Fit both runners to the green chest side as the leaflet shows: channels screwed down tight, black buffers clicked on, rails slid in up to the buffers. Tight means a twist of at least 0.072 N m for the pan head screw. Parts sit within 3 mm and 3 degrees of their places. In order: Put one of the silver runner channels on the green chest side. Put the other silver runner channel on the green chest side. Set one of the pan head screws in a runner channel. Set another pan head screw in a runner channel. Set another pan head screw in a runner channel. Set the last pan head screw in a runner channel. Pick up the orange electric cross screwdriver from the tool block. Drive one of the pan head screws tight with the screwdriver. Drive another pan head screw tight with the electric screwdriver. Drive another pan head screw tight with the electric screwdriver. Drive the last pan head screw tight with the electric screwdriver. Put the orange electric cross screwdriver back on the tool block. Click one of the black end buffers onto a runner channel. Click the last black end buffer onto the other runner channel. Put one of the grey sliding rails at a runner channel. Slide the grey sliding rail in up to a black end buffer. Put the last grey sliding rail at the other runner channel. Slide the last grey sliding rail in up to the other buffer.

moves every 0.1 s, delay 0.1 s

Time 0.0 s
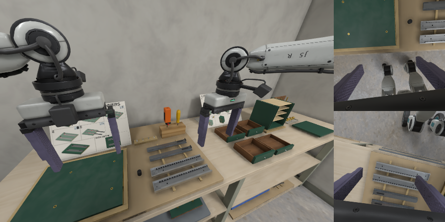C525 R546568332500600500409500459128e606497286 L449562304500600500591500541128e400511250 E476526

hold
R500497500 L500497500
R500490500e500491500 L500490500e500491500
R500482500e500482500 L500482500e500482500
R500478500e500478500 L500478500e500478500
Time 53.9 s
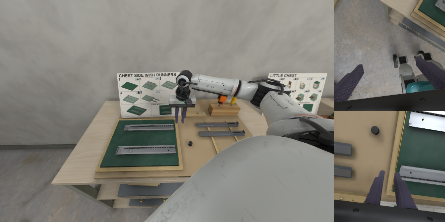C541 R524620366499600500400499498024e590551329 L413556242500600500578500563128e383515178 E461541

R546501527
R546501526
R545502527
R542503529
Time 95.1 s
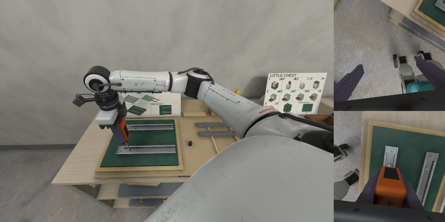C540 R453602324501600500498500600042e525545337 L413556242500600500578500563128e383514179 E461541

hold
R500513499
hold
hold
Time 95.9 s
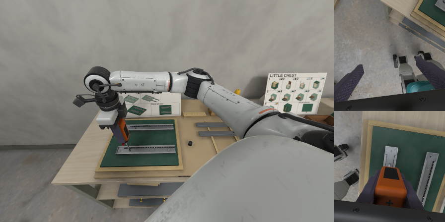C540 R453602324500600501498499600042e526545337 L413556242500600500578500563128e383514179 E461541

hold
hold
R500513500
hold
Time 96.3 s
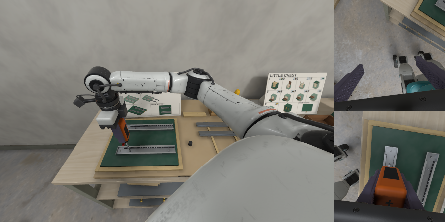C541 R453602324500600500498500600042e526545337 L413556242500600500578500563128e383514179 E461541

hold
hold
R500511499
hold
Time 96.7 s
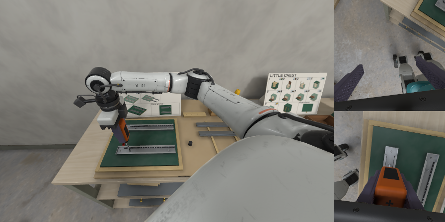C541 R453603324500600500496500600042e526546336 L413556242500600500578500563128e383514179 E461541

hold
R500507499499499500500
R500503500499497500500
R500499499
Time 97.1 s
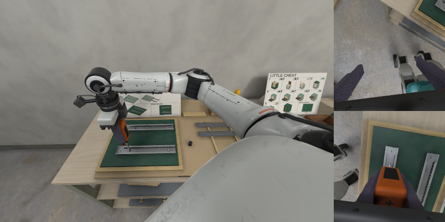C541 R453603324500600500495500600042e526545336 L413556242500600500578500563128e383514178 E461541

R500495499
R500489499
R500484500
R500485500
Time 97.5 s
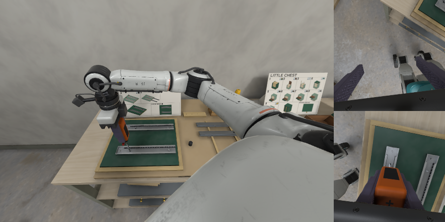C541 R453600324500600500494500600042e526544336 L413555242500600500578500563128e383514178 E461541

R502487500
R514489501
R528490501e527492508
R540494501500501500500e540489510
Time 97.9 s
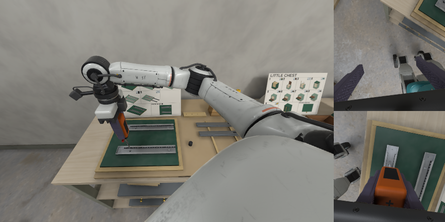C541 R457594324500600500494500600042e532541338 L413556242500600500578500563128e383514178 E461541

R548498501e547493508
R551500501499502499500
R552501501
R552502501499501499500
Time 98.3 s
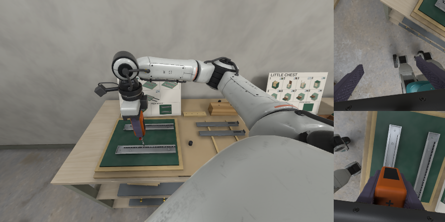C541 R478593325499600500497500600042e554539340 L413555242500600500578500563128e383514178 E461541

R551501501500501499500
R546501501500502499500
R537503501
R521507500
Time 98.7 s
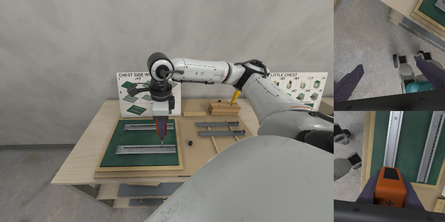C541 R499594325499600500499500600042e575539337 L413555242500600500578500563128e383514178 E461541

R507509500
R501506500
R500502500
hold
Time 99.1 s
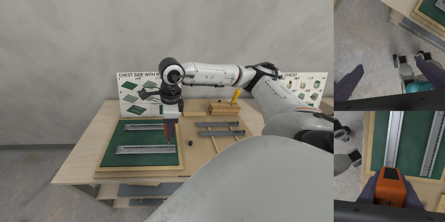C541 R503597325500600500499500600042e577540336 L413555242500600500578500563128e383514178 E461541

hold
R500502500
R499505500
R499505500500500501500
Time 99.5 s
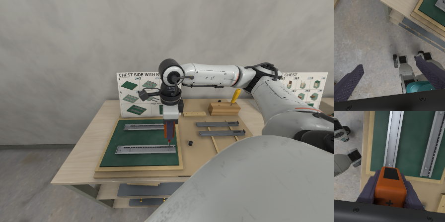C541 R503598325500600500499500600042e577541336 L413555242500600500578500563128e383514178 E461541

R500505500
R501505500
R500506500
R500506500
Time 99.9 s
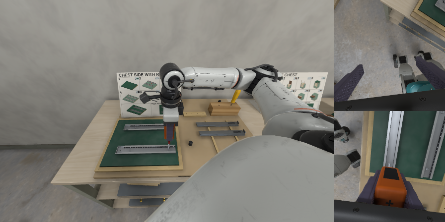C541 R503601325499600500499500600042e577542336 L413555242500600500578500563128e383514179 E461541

R500508500
R500510500
R500512500
hold
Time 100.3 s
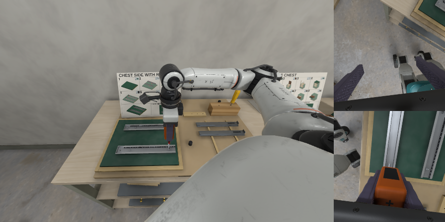C540 R503601326500600500499500600042e577542336 L413555242500600500578500563128e383514179 E461541

R500512500
hold
R500512500
R500513500
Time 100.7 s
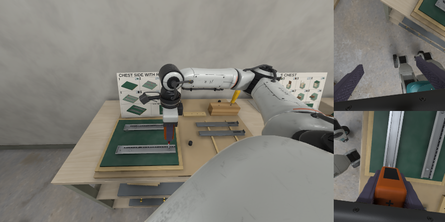C540 R503601326500600500499500600042e577542336 L413555242500600500578500563128e383514179 E461541

hold
hold
hold
hold
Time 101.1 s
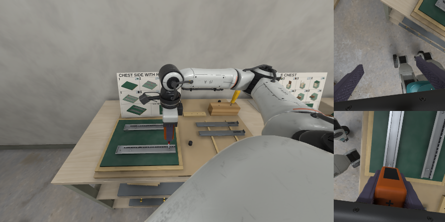C540 R503601326500600500499500600042e577542336 L413555242500600500578500563128e383514179 E461541

hold
R500513500
hold
hold
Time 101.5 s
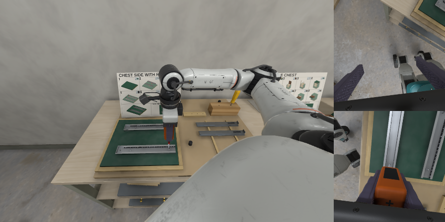C540 R503601326500600500499500600042e577542336 L413555242500600500578500563128e383514179 E461541

hold
hold
hold
R500513500
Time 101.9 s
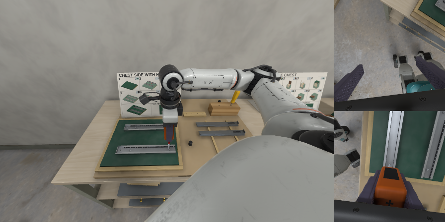C540 R503602326500600500499500600042e577542336 L413555242500600500578500563128e383514179 E461541

hold
hold
hold
hold
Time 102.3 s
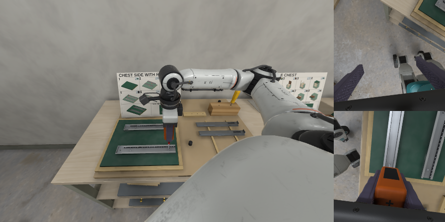C540 R503602326500600500498500600042e577542336 L413555242500600500578500563128e383514179 E461541

hold
hold
hold
hold
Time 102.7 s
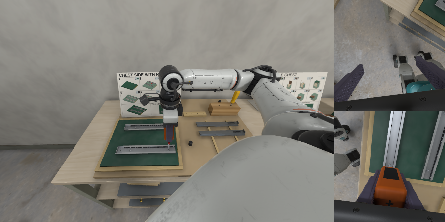C541 R503602326500600500496500600042e577543336 L413555242500600500578500563128e383514179 E461541

hold
R500507500500500500500
R500503500500497500500
R500499500
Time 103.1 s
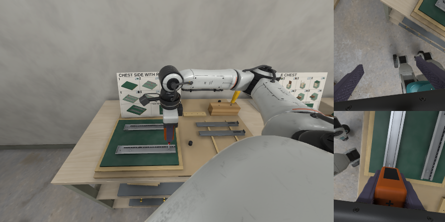C541 R503602325500600500495500600042e577542336 L413555242500600500578500563128e383514179 E461541

R501495500
R500489500
R500485500
R500485500
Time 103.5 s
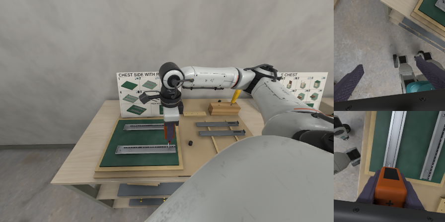C541 R503598325500600500494500600042e577541336 L413555242500600500578500563128e383514179 E461541

R502487501
R510487507e512492496
R520487514
R531490521
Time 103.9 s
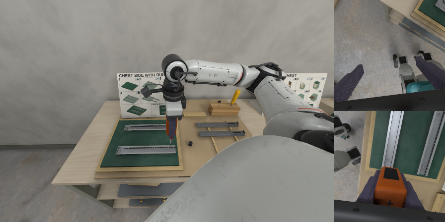C541 R508595328500600500494500600042e582540334 L413557242500600500578500563128e383515178 E461541

R539493527
R541494529
R541494529
R540494529500501500500
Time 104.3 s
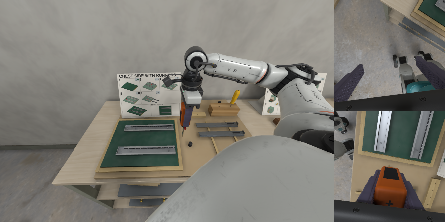C541 R525592341499600499494500600042e598538325 L413557242500600500578500563128e383515178 E461541

R541494529
R541494528
R541494528e515501484
R541494529
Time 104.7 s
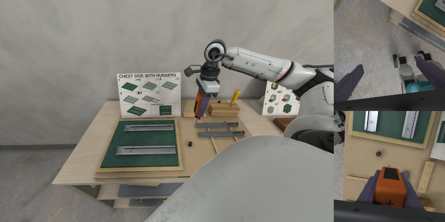C541 R546588355499600499495501600042e607536316 L413556242500600500578500563128e383514178 E461541

R541494529
R541494529501501499500
R541494529
R540494529
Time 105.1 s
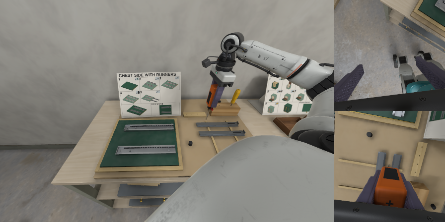C541 R562586367499600499496501600042e611536312 L413555242500600500578500563128e383514178 E461541

R540494529
R541494529
R540494529
R538494530
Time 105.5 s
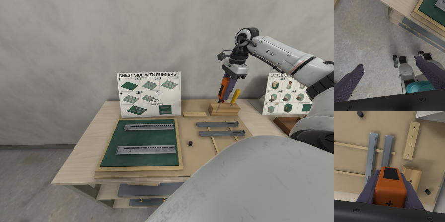C541 R581584380499600499496501600042e609536313 L413556242500600500578500563128e383514178 E461541

R534496531501501499500
R525500532
R514504533e476498523 Le500500500
R505507531
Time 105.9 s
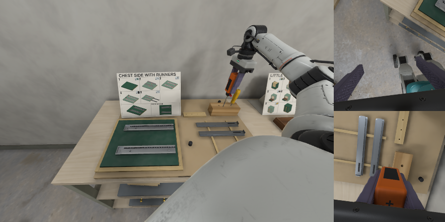C541 R592584393498600499497501600042e601536322 L413556242500600500578500563128e383514178 E461541

R500506528
R498505521
R498503515
R498501508
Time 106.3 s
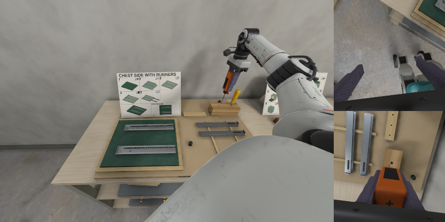C541 R593587403499600499497501600042e590535330 L413556242500600500578500563128e383514178 E461541

hold
hold
hold
R498503500
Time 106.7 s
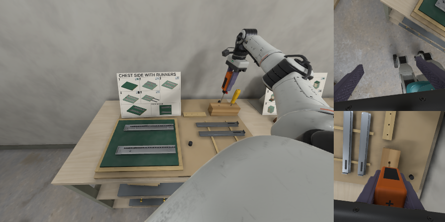C541 R592587403500600500497500600042e590535330 L413556242500600500578500563128e383514178 E461541

R497507500
R498510500
R499512500
R500516500
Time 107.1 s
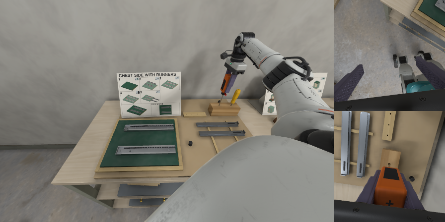C541 R592592404500600500497500600042e590537330 L413556242500600500578500563128e383514178 E461541

R500520499
R500525500
R500527500
R500521500
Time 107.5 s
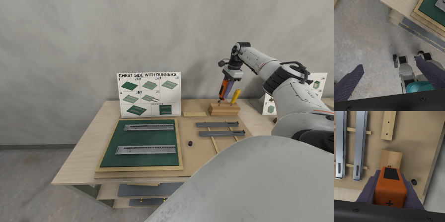C541 R592603404500600500497500600042e592540329 L413556242500600500578500563128e383514178 E461541

R500513500
R500506499
hold
hold
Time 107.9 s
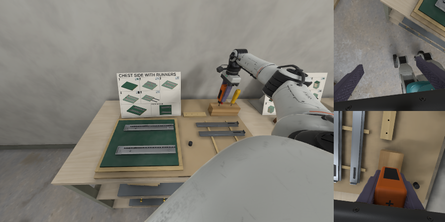C541 R592607403500600500497500600042e592541328 L413556242500600500578500563128e383514178 E461541

R500499500
hold
R500500500499500500520
hold
R500500500500500500500
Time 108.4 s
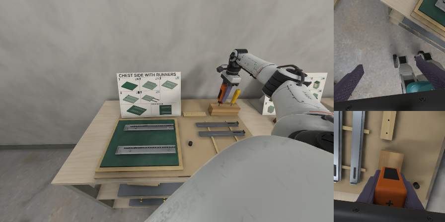C541 R592607404499600499497501600042e591542329 L413556242500600500578500563128e383514178 E461541

hold
hold
hold
R499500500
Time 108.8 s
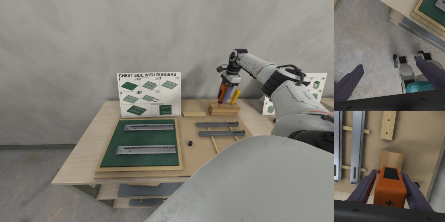C541 R592607404499600499497501600062e591542329 L413556242500600500578500563128e383514178 E461541

R494499499
R488498499
R478496500
R468495498
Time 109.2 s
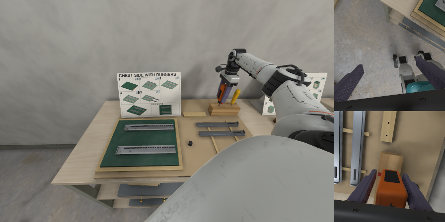C541 R586606403499600499497501600062e591542329 L413556242500600500578500563128e383514178 E461541

R464498488
R465503477
R468508467
R471511460
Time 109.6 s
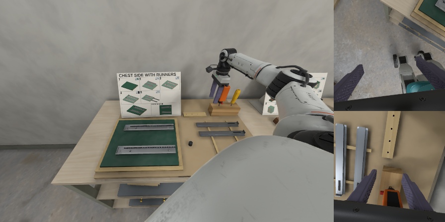C541 R572607397500600500497500600062e598541324 L413556242500600500578500563128e383514178 E461541

R473512457
R473512457
R473513458
R473513458
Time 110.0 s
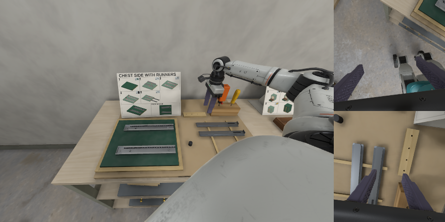C541 R560612378500600500497500600062e606539318 L413556242500600500578500563128e383514178 E461541

R473512458500501500500
R472512458
R473512458
R473512458
